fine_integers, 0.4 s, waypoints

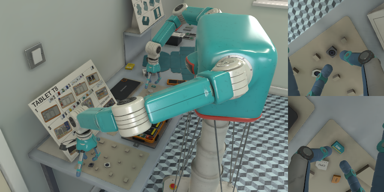R 342 -334 41, 0 0 -100, -95 30 0, 22, tips 0 -18 123, 92 0 112, 0 18 123, -96 0 108. L 530 294 41, -1 0 -100, 99 -11 -1, 21, tips 0 17 123, 96 0 108, 0 -17 123, -96 0 108. Base. Camera 195 958 837, 13 -81 -57, -99 -15 -1
34208,-33373,4077,-18509,25353,1,2219,0,-1791,12313,9199,0,11222,0,1768,12299,-9616,0,10833,53029,29419,4108,-23374,-20943,134,2114,0,1741,12299,9641,0,10837,0,-1714,12294,-9622,0,10823,0,0,0

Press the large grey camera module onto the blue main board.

34209,-33381,4072,-18509,25352,0,2203,0,-1739,12325,9591,0,10829,0,1710,12323,-9579,0,10894,53061,29483,3733,-23378,-20932,96,2140,0,1750,12299,9648,0,10829,0,-1763,12297,-9630,0,10814,0,0,0
